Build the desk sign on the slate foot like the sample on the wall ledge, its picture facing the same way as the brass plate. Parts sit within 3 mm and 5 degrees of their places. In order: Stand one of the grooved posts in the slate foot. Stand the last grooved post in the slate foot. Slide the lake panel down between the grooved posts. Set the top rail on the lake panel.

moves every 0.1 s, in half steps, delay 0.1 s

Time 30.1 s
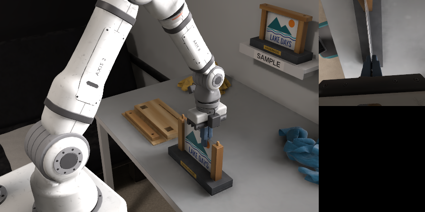C529 R529671489500600501586499551002e482539454

hold
hold
R502500501
hold
hold
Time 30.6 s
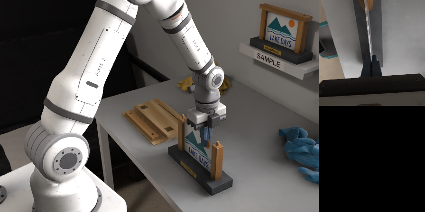C529 R529671489501600501586499551002e482539454

hold
R500500500500500500500
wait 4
R500500500500500500516
hold
hold
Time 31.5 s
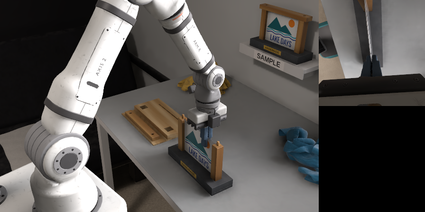C529 R529671489500600501586500551002e482539454

hold
hold
hold
R497484501501500498527
R495456503
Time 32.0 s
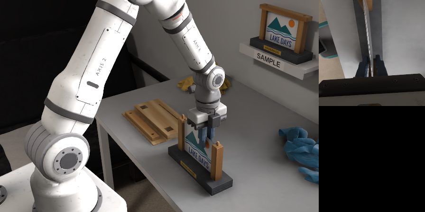C529 R529671489500600501586500551022e482539454

R484436518
R467430542
R451444566
R440472581
R434494588
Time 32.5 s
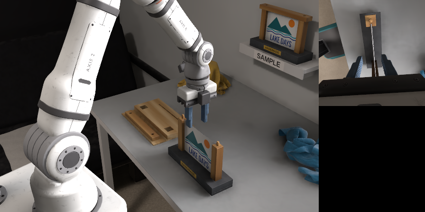C529 R521656499501600501586498551045e472533452

R433504590
R433506590
R433506590
R433508590
R433508590
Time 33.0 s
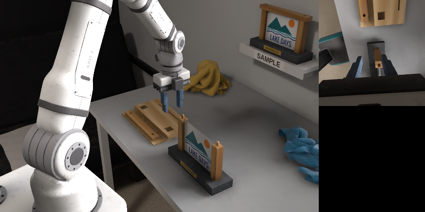C529 R502657524501600501586499550045e465535463

R434514588
R436526587
R440544581
R447562573
R458580558
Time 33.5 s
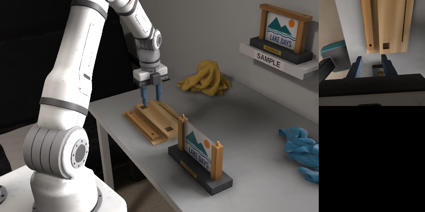C529 R485665547501600501586499550045e460543479

R470596541
R482596524
R492580510
R499552504
R500522500
